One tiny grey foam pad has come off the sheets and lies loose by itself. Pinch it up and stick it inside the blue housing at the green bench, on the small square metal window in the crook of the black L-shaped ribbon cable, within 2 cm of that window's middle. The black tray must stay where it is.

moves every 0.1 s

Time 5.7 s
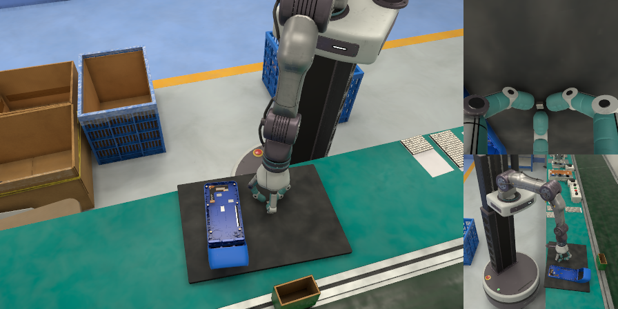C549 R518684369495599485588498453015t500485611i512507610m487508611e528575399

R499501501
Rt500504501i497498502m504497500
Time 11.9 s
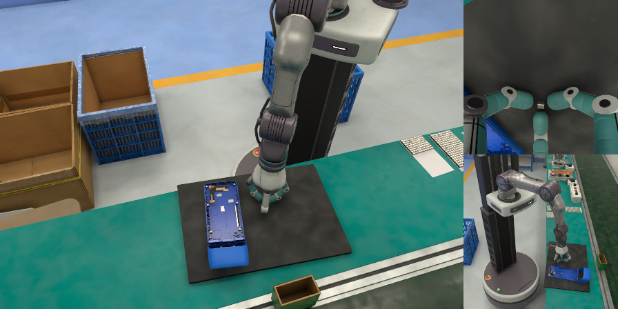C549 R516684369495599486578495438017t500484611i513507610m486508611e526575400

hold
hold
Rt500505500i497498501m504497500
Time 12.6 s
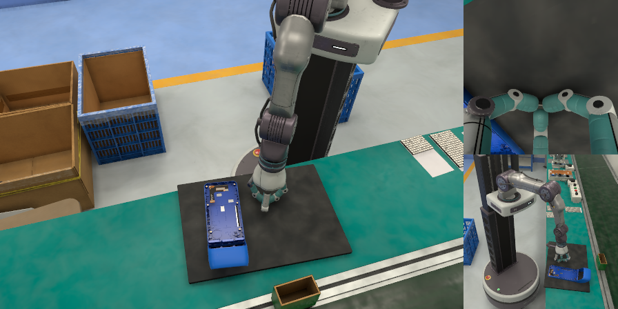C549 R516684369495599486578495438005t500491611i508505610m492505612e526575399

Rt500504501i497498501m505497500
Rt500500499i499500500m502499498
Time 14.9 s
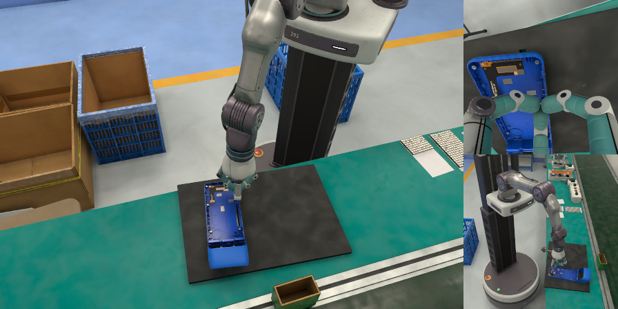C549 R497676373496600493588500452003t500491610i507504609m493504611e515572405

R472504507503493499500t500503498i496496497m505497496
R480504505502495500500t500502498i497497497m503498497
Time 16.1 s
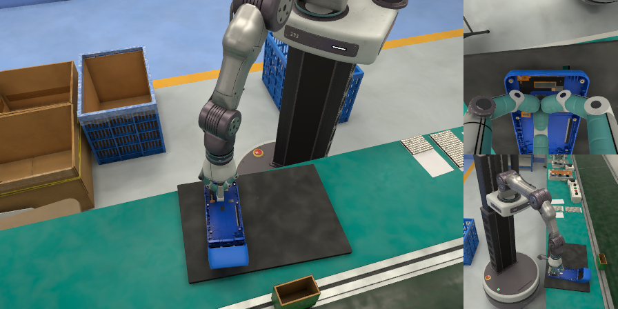C549 R488680375497600496591501459003t500491610i507504610m493504611e510579407

R500507501i497497497
R500505501i497497497
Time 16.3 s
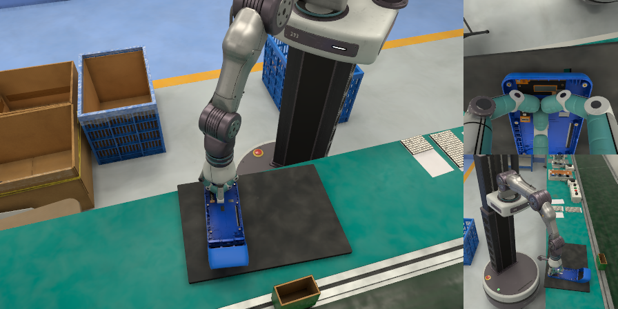C549 R488682375497600496591501459003t500491610i507504610m493504611e510580407

R500504501i497497497
Ri497496497m504497497
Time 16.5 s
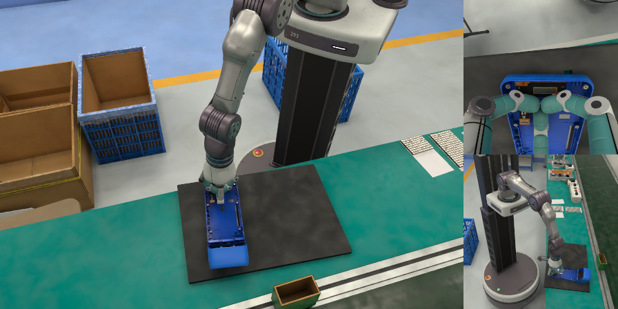C549 R488682375497600496591501459003t500491610i507504609m493504611e510581407

Rt500503498i496496497
Rt500504498i496496497m505496497
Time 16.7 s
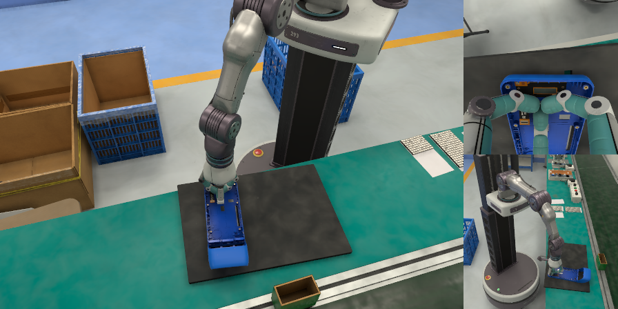C549 R488682375497600496591501459003t500491610i507504609m493504610e510581407

Ri496495497
Ri496495497
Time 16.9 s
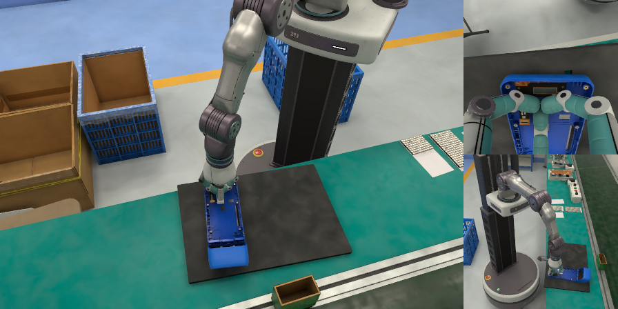C549 R488682375497600496591501459003t500491610i507504609m493504611e510581407

R500500501i496495497
Ri496495497
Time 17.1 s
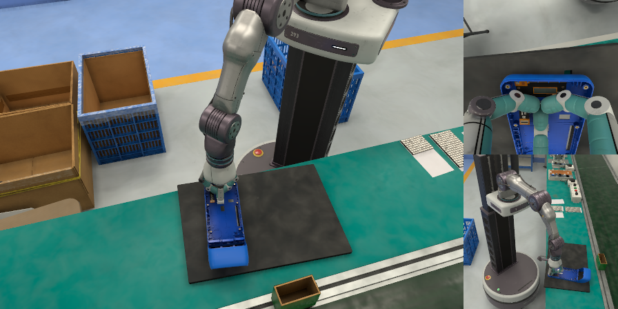C549 R488682375497600496591501459003t500491610i507504609m493504611e510581407

Ri496495496m505496496
Ri496495496m505496496
R500500501i496495496m505496496
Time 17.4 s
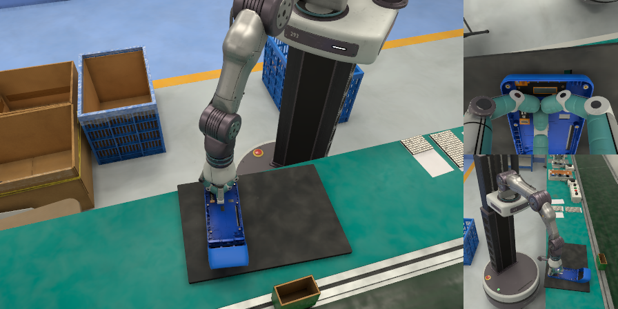C549 R488682375497600496591501459003t500491610i507504609m493504611e510581407

Ri496495496m505496496
Ri496495496m505496496
Ri496495496m505496496
Ri496495496m505496496
Ri496495496m505496496
Rt500504497i496495496m505496496
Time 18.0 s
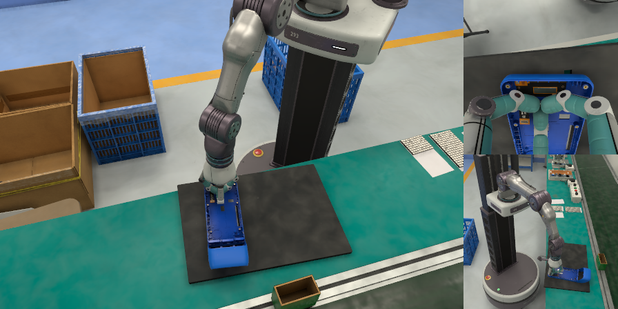C549 R488682375497600496591501459003t500491610i507504609m493504611e510581407

Ri496495496m505496496
Ri496495496m505496496
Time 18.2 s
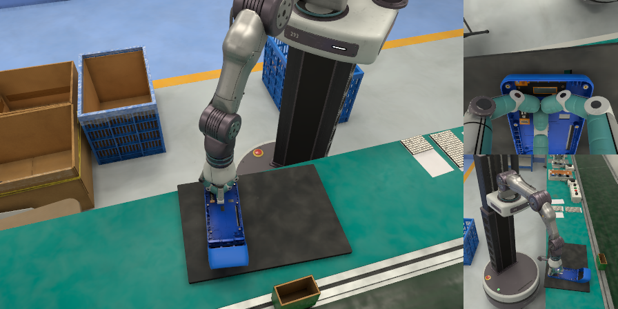C549 R488682375497600496591501459003t500491610i507504609m493504611e510581407

Rt500502499i498497498m503498498
Rt500501500i499500500m501500500
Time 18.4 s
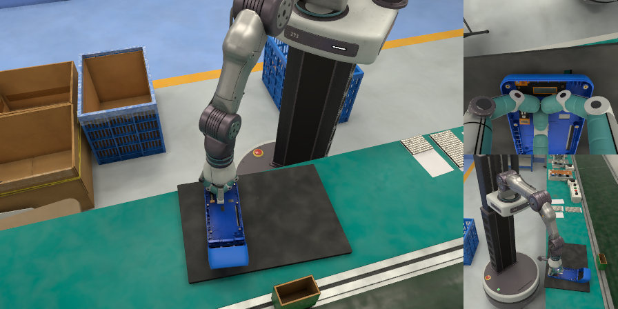C549 R488682375497600496591501459003t500491610i507504609m493504611e510581407

Rt500498500i502501500m498501500
Rt500496500i503502500m497502500
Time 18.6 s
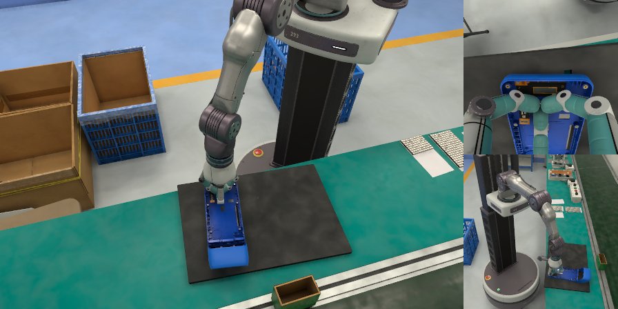C549 R488682375497600496591501459003t500491610i507504610m493504611e510581407

hold
Rt500498500m497502500
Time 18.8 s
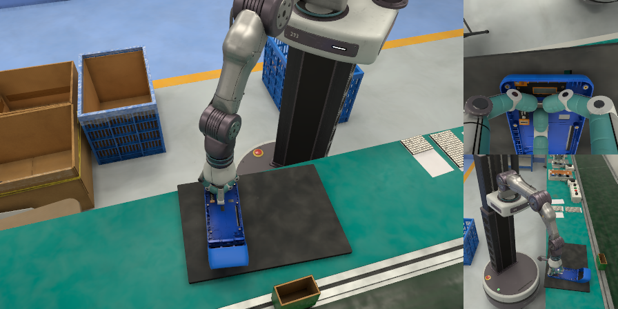C549 R488683375497600496591501459008t500488610i509505609m491505611e510581407

Rt500499501i502501501
R500500501
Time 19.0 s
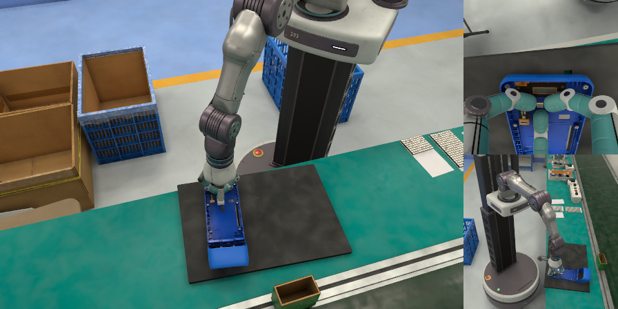C549 R488683375497600496591501459011t500487611i510506610m489506611e510581407

hold
Ri501501501
R499498502
R499496502
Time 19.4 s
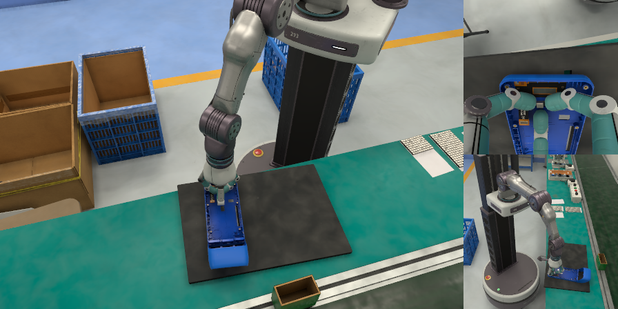C549 R488683375497600496591501459012t500487611i511506610m489506611e510581407

R500494501
R500494501
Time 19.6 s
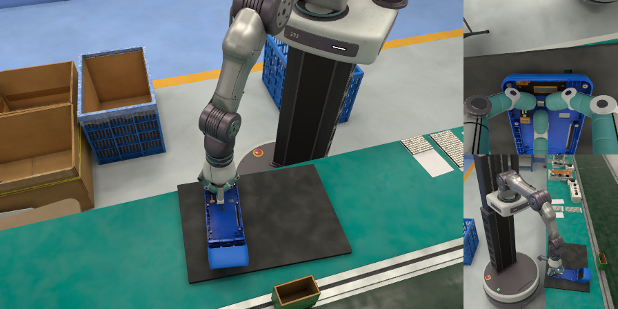C549 R488682375497600496591501459012t500487611i511506611m489506611e510580407

R500495501
hold
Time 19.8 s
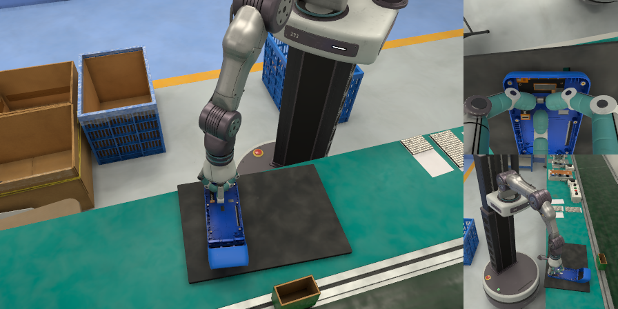C549 R488681375497600496591501459012t500487611i511506611m489506611e510579407

hold
hold
R501491503t500489500i509505500m491505500
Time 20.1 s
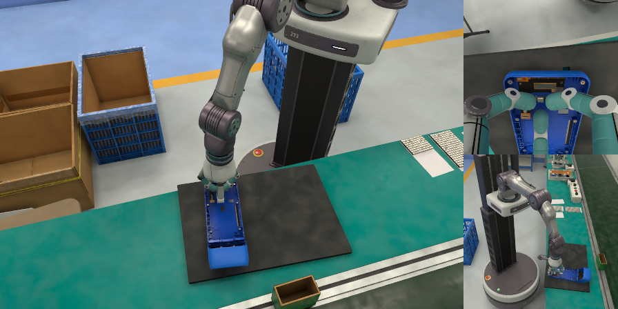C549 R488680375497600496591501459012t500487611i511506611m489506611e510579407

R502481504t500484500i514508500m486508500
R503470506
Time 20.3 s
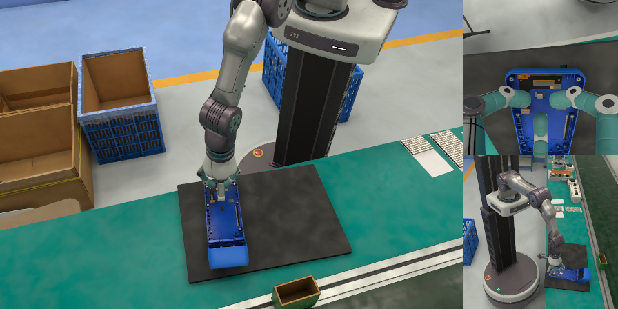C549 R489677375497600496591501459027t500479611i517510611m483510611e510575407

R503464507
R504461507t500497500
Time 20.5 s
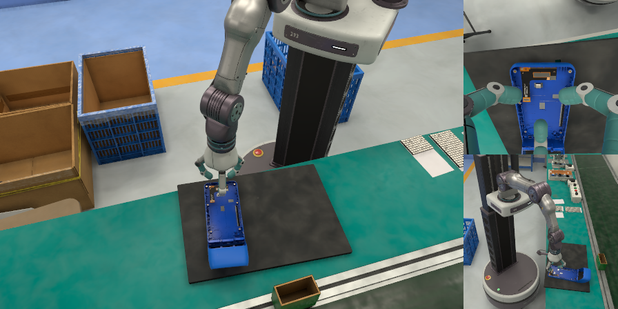C549 R489670377497600495591501459042t500472611i524514611m476514611e511568409

R504462507t500499500
R503468506
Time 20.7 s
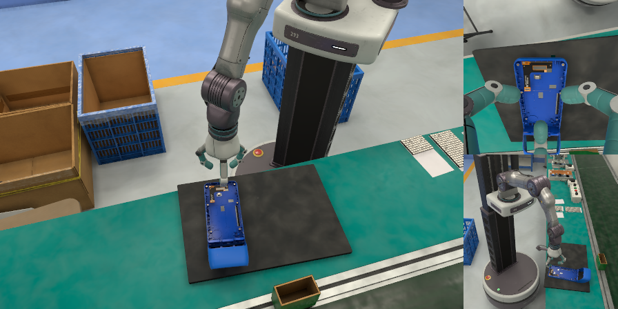C549 R490662378497600495591501459044t500471611i525514611m475514611e512561410

R502475505
R501486504
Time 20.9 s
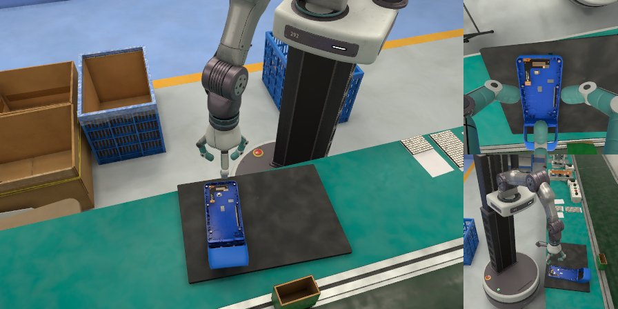C549 R491657379497600495591501459044t500471611i525514611m475514611e513556412

hold
hold
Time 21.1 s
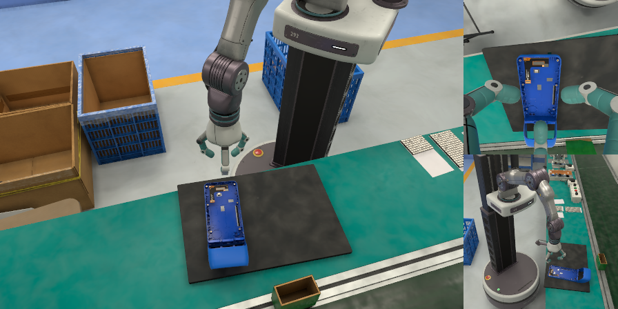C549 R491656379497600496591501459044t500471611i525514611m475514611e513555412

hold
hold
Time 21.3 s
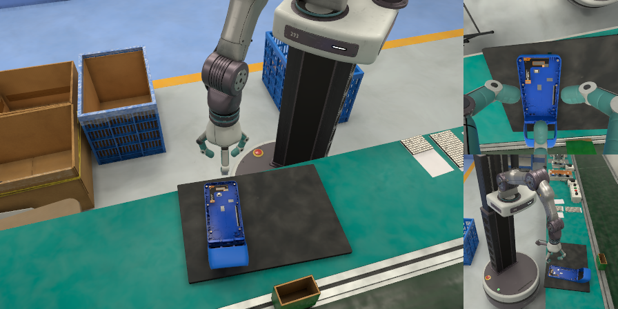C549 R491656379497600496591501459044t500471611i525514611m475514611e513555412

hold
hold
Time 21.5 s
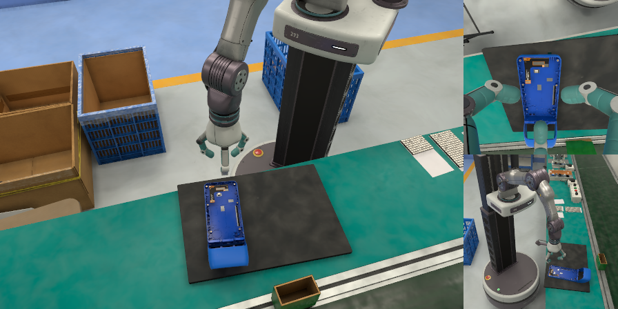C549 R491656379497600496591501459044t500471611i525514611m475514611e513555412

hold
hold
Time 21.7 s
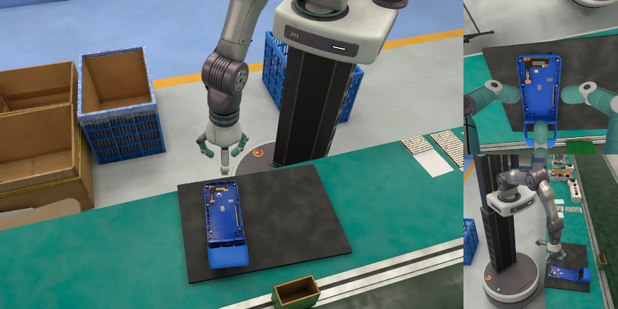C549 R491656379497600496591501459044t500471611i525514611m475514611e513555412

done
